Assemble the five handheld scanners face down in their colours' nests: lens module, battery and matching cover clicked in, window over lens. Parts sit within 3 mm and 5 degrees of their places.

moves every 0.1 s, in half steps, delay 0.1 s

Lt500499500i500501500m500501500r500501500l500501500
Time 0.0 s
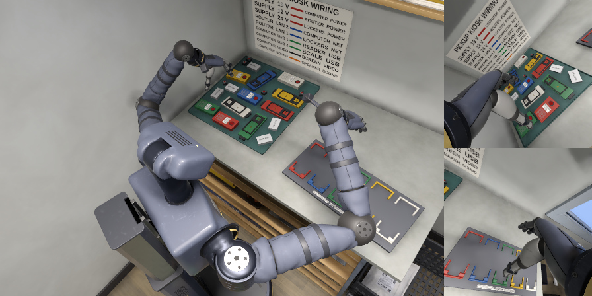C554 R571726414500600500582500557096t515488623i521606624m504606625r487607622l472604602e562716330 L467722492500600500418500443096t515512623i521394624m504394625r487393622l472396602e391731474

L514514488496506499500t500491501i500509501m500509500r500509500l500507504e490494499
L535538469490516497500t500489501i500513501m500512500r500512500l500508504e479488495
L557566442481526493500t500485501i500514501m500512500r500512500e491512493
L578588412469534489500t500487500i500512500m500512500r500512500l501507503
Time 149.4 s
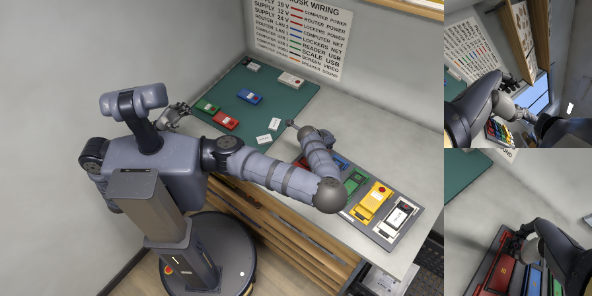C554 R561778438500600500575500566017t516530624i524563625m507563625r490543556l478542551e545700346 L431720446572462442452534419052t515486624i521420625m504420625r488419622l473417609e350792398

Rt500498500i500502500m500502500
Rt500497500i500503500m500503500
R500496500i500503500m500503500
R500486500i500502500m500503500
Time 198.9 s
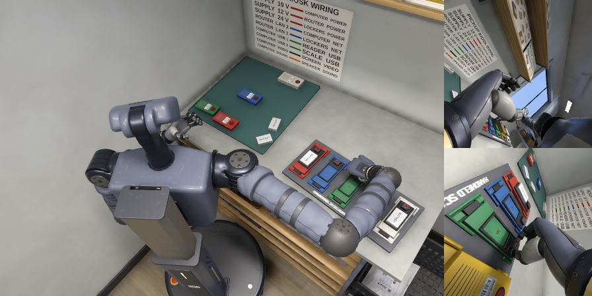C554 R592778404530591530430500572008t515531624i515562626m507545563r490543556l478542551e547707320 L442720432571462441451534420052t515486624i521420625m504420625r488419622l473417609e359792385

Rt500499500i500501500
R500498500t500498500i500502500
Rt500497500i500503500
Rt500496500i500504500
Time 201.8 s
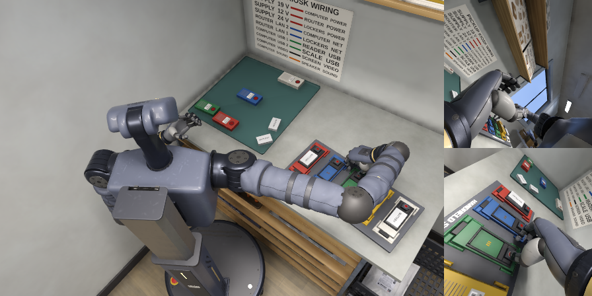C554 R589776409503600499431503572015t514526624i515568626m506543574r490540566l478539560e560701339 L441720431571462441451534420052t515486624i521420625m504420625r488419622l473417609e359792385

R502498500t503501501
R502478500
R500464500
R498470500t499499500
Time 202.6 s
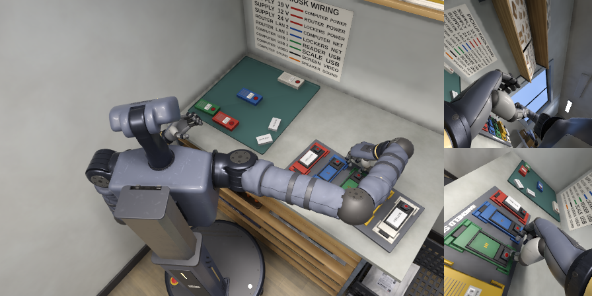C554 R589771409500600500430500572015t515526625i515568626m506543574r490540566l478539560e559701338 L442720432571462441451534420052t515486624i521420625m504420625r488419622l473417609e359792386

R498500502
Rt500499500i500501500m500500501
Rt499491502i501511502m499501512
R500500500t499478502i501523502m498513534
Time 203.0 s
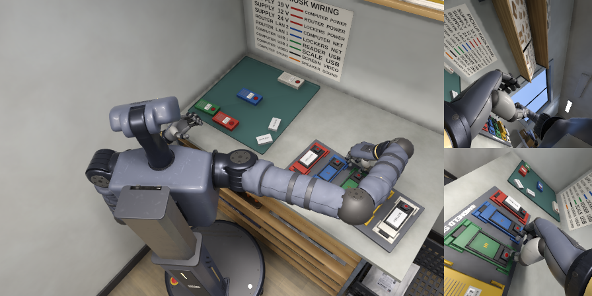C554 R589771409500600500430500572016t515525625i515569626m506543574r490540566l478539560e559701338 L442720432571462441451534420052t515486624i521420625m504420625r488419622l473417609e359792386

Rt500468499i504531499m499543548
Rt501471496i508524497m499558538
Ri507515496m502545517
Rt500492498m502527502
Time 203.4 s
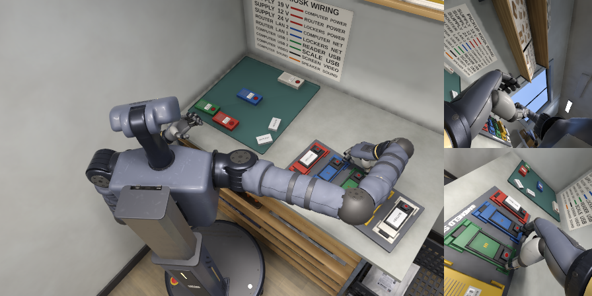C554 R589771409500600500430500572087t515493624i521601626m504589626r490540566l478539560e559701338 L442720432571462441451534420052t515486624i521420625m504420625r488419622l473417609e359792385

hold
hold
Rm500502500
hold
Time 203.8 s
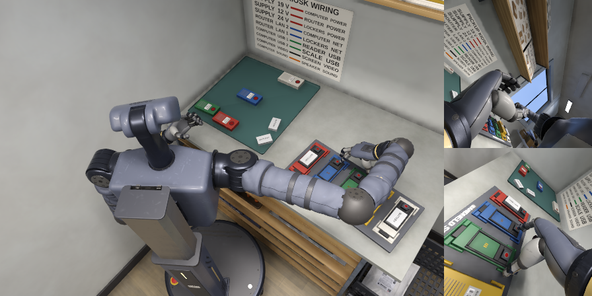C554 R589771409500600500430500572096t515488623i523601626m506606625r490540566l478539560e559701338 L442720432571462441451534420052t515486624i521420625m504420625r488419622l473417609e359792385

R497494506t500508501i501494500m500492500
R493486517500498500500t500511502i501491500m500488500
R485482536500496500500t500513501m500488500
R475484559500494500500t500512500i500492499m500488500
R464488580500490500500t500510500i500490500m500488500
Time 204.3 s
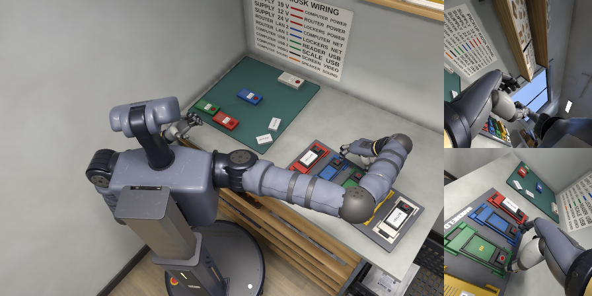C554 R587768414500600500429500570078t515500625i524592626m506594625r490540566l478539560e561701341 L442720432571462441451534420052t515486624i521420625m504420625r488419622l473417609e359792385

R455494598500488500500t500511500i500489500m500488500
R448498607500488500500t500503500i500499500m500499500
R442500607500488500500t500508500i499498500m500498500r500500498l501501499
R434500601500488500500t500503500i500497500m500497500r499500500l501500500
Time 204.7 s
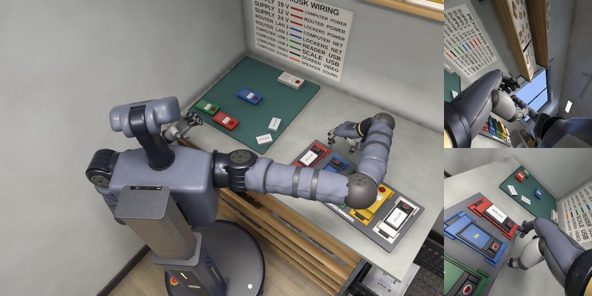C554 R577767436500600500423500564059t515510625i524584626m506584625r490540566l478539560e567705355 L442720432571462441451534420052t515486624i521420625m504420625r488419622l473417609e359792385

R427500598500488500500i500496500r500500501
R419500593502486500500t500499500i500500499m500499500r500500501
R414500586502486500500t500507499i500497499m500497499r500500499l500500499
R408498577500488500500t500501500i500499500m500499500r500500499l500501500
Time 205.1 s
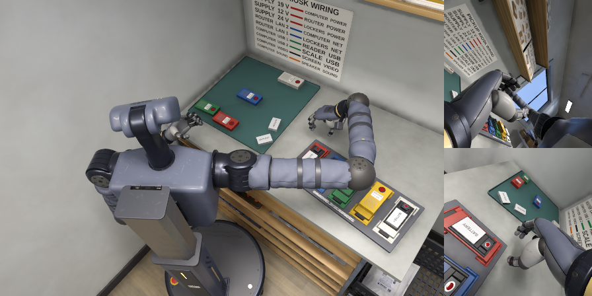C554 R563767455500600500418500557052t515513625i524581625m506580626r490540566l479539560e569709368 L442720432571462441451534420052t515486624i521420625m504420625r488419622l473417609e359792385

R400498572500488500500t500505499i500496500m500496499l500500499
R397502566502488498500t500498500i500500501m500500501r500500501l500500501
R396506559502488498500t500498500m500501500
R404518550502488500500i500501500
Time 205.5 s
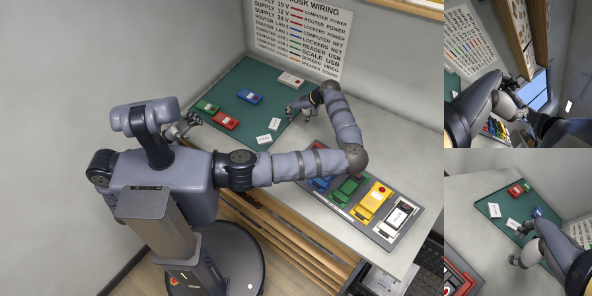C554 R539767473501600500412501548047t515517624i524579626m506578625r490540566l479539559e569716388 L442720432571462441451534420052t515486624i521420625m504420625r488419622l473417609e359792385

R415536542502490502500
R437544531500492500500
R461540518e491510531
R479528507500498500500
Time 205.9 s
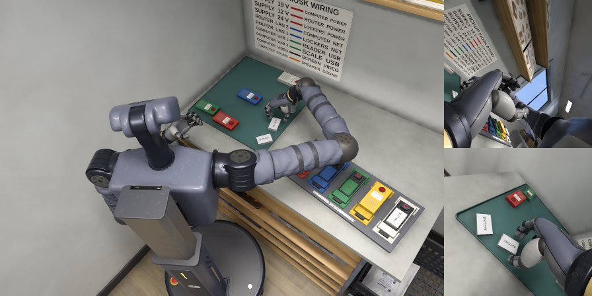C554 R523773481500600500409500542050t515515624i524579625m506580625r490540566l478539560e567721398 L442720432571462441451534420052t515486624i521420625m504420625r488419622l473417609e359792385

R491510503
hold
R500500500
hold
R502504500
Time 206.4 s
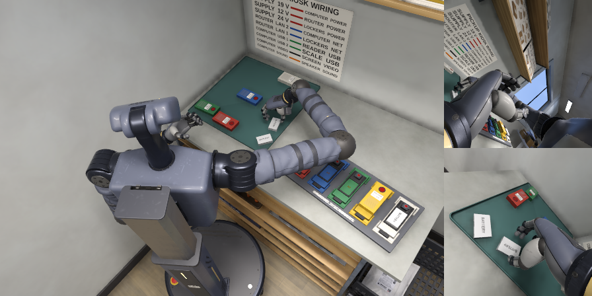C554 R520777482500600500409500541050t515515624i524579625m506580625r490540566l478539560e566721400 L442720432571462441451534420052t515486624i521420625m504420625r488419622l473417609e359792386

R502512500
R502520500
R502526500
R500526500
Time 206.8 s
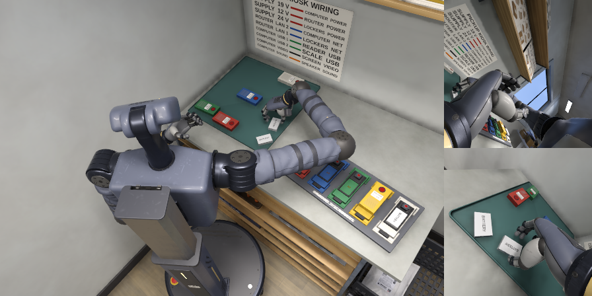C554 R521780482500600500409500541050t515515624i524579625m506580625r490540566l478539560e566722400 L442720432571462441451534420052t515486624i521420625m504420625r488419622l473417609e359792386

R500524500
R500516500502500500500
hold
hold
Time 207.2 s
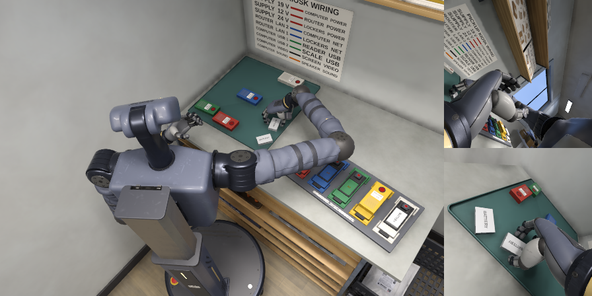C554 R521785482500600500409500541050t515515624i524579625m506580625r490540566l479539560e566723400 L442720432571462441451534420052t515486624i521420625m504420625r488419622l473417609e359792386

hold
Rt500509500i500492500m500492500
Rt500503500i500499500m500499500
Rt500510499i500496500m500496499r500500498l500500498
Rt500504500i500495500m500495500r500500499l501500500
